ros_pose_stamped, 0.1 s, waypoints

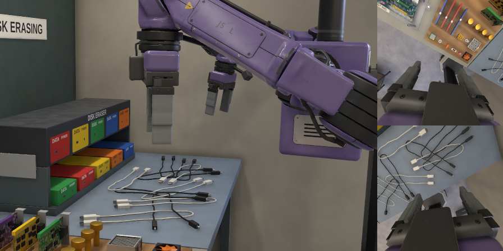R 410 -304 1092, 17 -3 -99, -17 -99 0, 94. L 258 522 1161, 0 0 -100, 48 -88 0, 94. Base. Camera -50 1236 1292, 34 -93 -16, -94 -34 2
right_pose: {position: {x: 0.4100, y: -0.3041, z: 1.0918}, orientation: {x: 0.993, y: -0.086, z: 0.085, w: 0.007}}
right_gripper: {position: 0.0940}
left_pose: {position: {x: 0.2579, y: 0.5216, z: 1.1605}, orientation: {x: 0.968, y: 0.249, z: 0.000, w: 0.001}}
left_gripper: {position: 0.0940}
base: {forward: 0.0000, left: 0.0000, turn_left: 0.000}

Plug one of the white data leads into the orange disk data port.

right_pose: {position: {x: 0.4093, y: -0.3049, z: 1.0919}, orientation: {x: 0.993, y: -0.085, z: 0.084, w: 0.008}}
left_pose: {position: {x: 0.2588, y: 0.5216, z: 1.1606}, orientation: {x: 0.970, y: 0.243, z: 0.000, w: 0.001}}
base: {forward: -0.0008, left: 0.0000, turn_left: 0.103}
